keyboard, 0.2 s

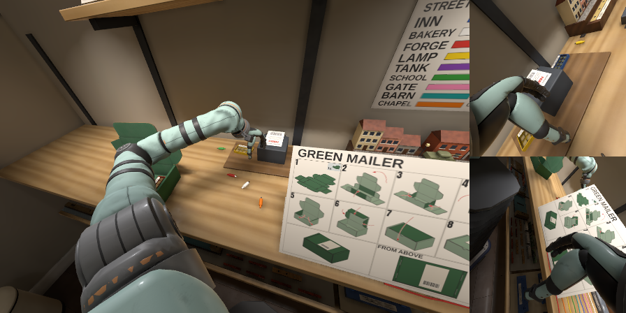R 346 374 -73, 0 100 0, -48 0 88, 70, tips 13 -2 105, 18 81 105, 3 81 105. L 42 401 498, 7 100 -7, -69 -1 -72, 66, tips 12 0 105, 18 -79 105, 3 -79 106. Base. Head 52 35. Camera 1371, -7 64 76, 99 11 0

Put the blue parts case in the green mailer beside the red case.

L> d43 w16 k1 q6 l1 x1
